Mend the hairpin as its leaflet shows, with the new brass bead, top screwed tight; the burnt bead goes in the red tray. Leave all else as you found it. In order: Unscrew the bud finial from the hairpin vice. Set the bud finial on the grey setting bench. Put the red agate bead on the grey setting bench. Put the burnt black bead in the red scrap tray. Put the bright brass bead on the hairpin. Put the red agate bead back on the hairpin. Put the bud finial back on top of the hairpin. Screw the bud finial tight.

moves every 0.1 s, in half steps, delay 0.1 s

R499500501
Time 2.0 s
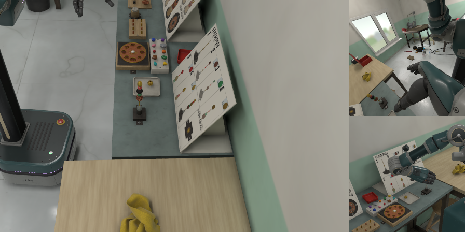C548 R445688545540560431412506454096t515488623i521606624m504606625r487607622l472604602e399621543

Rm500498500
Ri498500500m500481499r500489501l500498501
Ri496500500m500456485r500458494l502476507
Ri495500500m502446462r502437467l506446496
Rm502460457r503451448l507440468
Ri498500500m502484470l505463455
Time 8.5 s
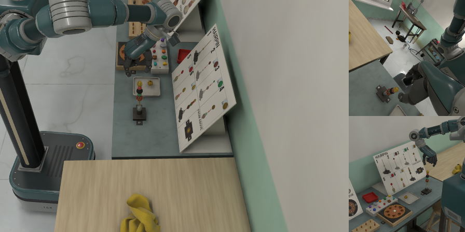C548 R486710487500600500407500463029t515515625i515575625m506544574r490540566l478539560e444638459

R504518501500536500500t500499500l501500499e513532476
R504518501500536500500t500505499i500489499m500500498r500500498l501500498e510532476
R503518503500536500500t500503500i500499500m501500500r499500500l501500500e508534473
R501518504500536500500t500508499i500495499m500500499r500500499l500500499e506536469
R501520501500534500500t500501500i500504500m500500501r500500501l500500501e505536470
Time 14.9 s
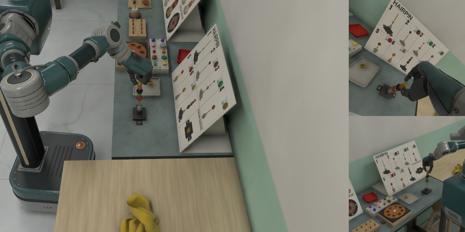C548 R489723488500600500600500493011t514528625i515563625m507545563r490542556l478541551e422668418

R499500501500620500500t501500500i500502501m500499506r500499506e586444584
R497500500499622501500
R496500499499622501500t500501500m499501504r500499505l500500502e568452590
R497502500499620501500m499501503r500500502e551442593
R497498500500620500500m500500502r500500502l500500502e541456583
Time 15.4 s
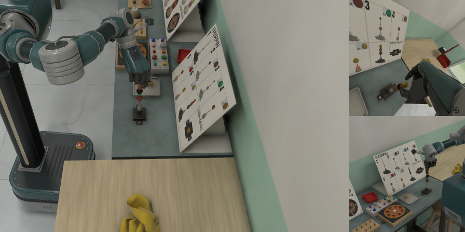C548 R489723488500600500548500412014t515526624i515567626m507543571r490540564l479539557e442657437

R494498500500622500500m500500502e536480566
R494500500499622501500l500500502
R496500501499620501500e526508533
R496500504501618501500
R496498504500616500500
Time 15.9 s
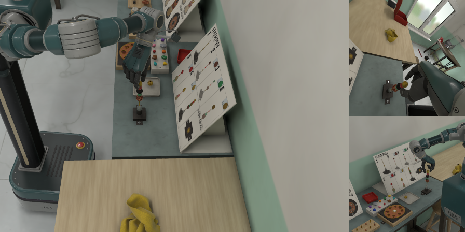C548 R488723487500600500449500414014t515527624i515567626m506543574r490540566l478539559e450651452

R494500503500616500500e503518489
R496500501500616500500
R497498503501618499500
R497500503501618499500e474510453
R497500503500618500500e463522436
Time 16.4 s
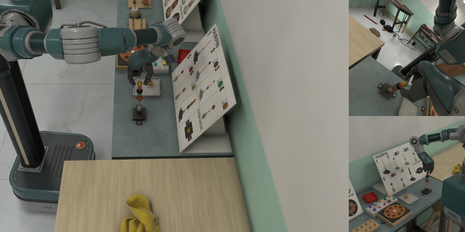C548 R488723488500600500400500497014t515527624i515567626m506543574r490540566l478539560e450655448

R499498504500616500500e451536420
R497498503501616499500
R497498503500618497500e427532415
R499498504500618497500
R500500503500618497500e416530428
